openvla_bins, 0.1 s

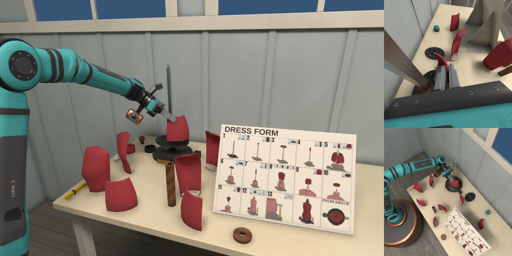R -83 -37 1120, 80 59 2, -7 14 -99, 7. Base. Camera 582, -2 -93 -37

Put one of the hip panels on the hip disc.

128 129 128 128 126 128 0 128 128 128
